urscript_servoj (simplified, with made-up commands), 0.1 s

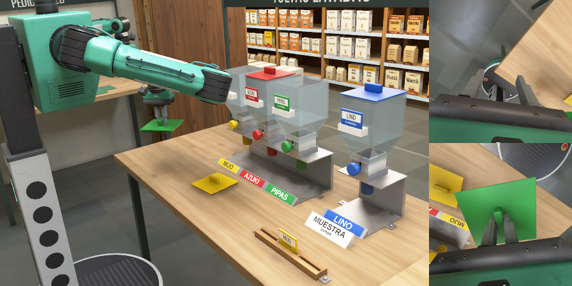R joints 67 35 -89 131 67 -93 55, 370 -90 232, 1 1 -100, -65 76 0, 13. L joints 73 77 -70 129 89 -95 -101, 424 360 360, 0 1 -100, 46 -89 0, 60. Torso joints 741. Base. Camera -245 -1495 710, 48 80 -36, 84 -54 -8
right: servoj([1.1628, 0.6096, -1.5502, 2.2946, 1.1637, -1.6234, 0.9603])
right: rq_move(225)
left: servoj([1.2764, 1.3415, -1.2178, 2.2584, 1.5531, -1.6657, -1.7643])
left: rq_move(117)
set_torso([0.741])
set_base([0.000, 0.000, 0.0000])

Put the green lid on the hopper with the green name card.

right: servoj([1.1921, 0.7056, -1.4751, 2.3446, 1.2441, -1.6556, 1.0671])
right: rq_move(255)
set_base([0.000, 0.000, -0.0002])
